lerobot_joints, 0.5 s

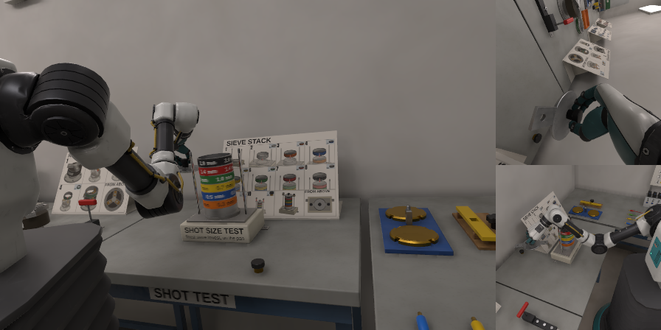R joints 47 9 91 28 -86 -71, 670 -250 215, 59 -28 -76, 43 90 0, 22, tips 16 28 124, 24 62 125, 5 66 125, -10 42 56, -22 42 51. Torso joints 335. Base. Camera -487 -409 367, 98 -6 -17, -8 -99 -11
{"j1.pos": 47.1, "j2.pos": 8.7, "j3.pos": 91.3, "j4.pos": 27.6, "j5.pos": -85.9, "j6.pos": -71.2, "grip.pos": 22, "thumb_x.pos": 16.0, "thumb_y.pos": 27.6, "thumb_z.pos": 123.9, "index_x.pos": 24.4, "index_y.pos": 62.0, "index_z.pos": 124.7, "middle_x.pos": 5.0, "middle_y.pos": 66.3, "middle_z.pos": 124.8, "ring_x.pos": -10.4, "ring_y.pos": 41.9, "ring_z.pos": 56.3, "little_x.pos": -22.1, "little_y.pos": 41.8, "little_z.pos": 51.0, "t1.pos": 335.0, "forward.pos": 0.0, "left.pos": 0.0, "turn_left.pos": 0.0}

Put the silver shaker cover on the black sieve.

{"j1.pos": 51.8, "j2.pos": 29.2, "j3.pos": 97.7, "j4.pos": 64.6, "j5.pos": -99.6, "j6.pos": -75.1, "grip.pos": 7, "thumb_x.pos": 18.1, "thumb_y.pos": 56.3, "thumb_z.pos": 113.1, "index_x.pos": 21.5, "index_y.pos": 48.9, "index_z.pos": 120.4, "middle_x.pos": 5.1, "middle_y.pos": 51.4, "middle_z.pos": 118.8, "ring_x.pos": -10.2, "ring_y.pos": 41.8, "ring_z.pos": 56.6, "little_x.pos": -21.6, "little_y.pos": 41.4, "little_z.pos": 51.2, "t1.pos": 335.1, "forward.pos": -0.1, "left.pos": -0.1, "turn_left.pos": 0.0}
